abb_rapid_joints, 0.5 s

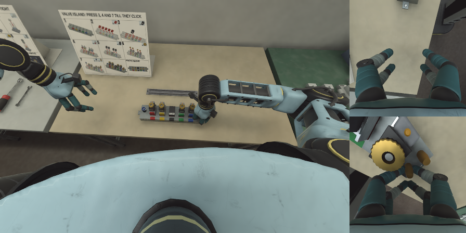R joints 54 50 -78 130 -118 100 -48, 313 -162 51, -4 -13 -99, 59 -80 8, 10, tips 18 -11 130, 19 15 130, -19 5 130, -19 -5 130. L joints 100 87 -101 119 101 -82 31, 387 321 166, 0 -22 -98, -100 2 0, 58, tips 19 37 131, 19 -37 131, -19 -36 131, -19 37 131. Torso joints 716. Base. Camera 110 -5 572, 40 -4 -92, -9 -100 0
T_ROB_R: MoveAbsJ [53.7,49.5,-78.4,130.5,-117.6,99.9,-47.9], vmax, fine, tool0;
T_ROB_R: g_MoveTo 9.6;
T_ROB_R: Set_thumb [18.5,-10.7,129.5];
T_ROB_R: Set_index [18.6,15.0,130.5];
T_ROB_R: Set_middle [-18.6,5.4,129.9];
T_ROB_R: Set_ring [-18.6,-4.8,130.0];
T_ROB_L: MoveAbsJ [100.1,86.6,-100.9,119.2,100.7,-82.3,30.5], vmax, fine, tool0;
T_ROB_L: g_MoveTo 57.7;
T_ROB_L: Set_thumb [18.6,37.1,131.2];
T_ROB_L: Set_index [18.6,-36.8,131.3];
T_ROB_L: Set_middle [-18.6,-36.3,130.8];
T_ROB_L: Set_ring [-18.6,36.8,131.0];
Set_torso [716.4];
Set_base [0.0,0.0,0.0];

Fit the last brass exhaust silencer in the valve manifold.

T_ROB_R: MoveAbsJ [53.9,49.5,-78.3,130.5,-117.3,100.0,-47.9], vmax, fine, tool0;
T_ROB_R: g_MoveTo 28.1;
T_ROB_R: Set_thumb [18.8,-23.2,129.8];
T_ROB_R: Set_index [18.6,27.1,130.7];
T_ROB_R: Set_middle [-18.6,20.7,130.5];
T_ROB_R: Set_ring [-18.6,-21.1,130.7];
T_ROB_L: MoveAbsJ [100.1,86.6,-100.9,119.2,100.7,-82.3,30.6], vmax, fine, tool0;
T_ROB_L: g_MoveTo 58.1;
T_ROB_L: Set_thumb [18.6,36.7,131.1];
T_ROB_L: Set_index [18.6,-36.6,131.3];
T_ROB_L: Set_middle [-18.6,-36.2,130.7];
T_ROB_L: Set_ring [-18.6,37.1,131.1];
Set_base [0.2,0.0,0.0];
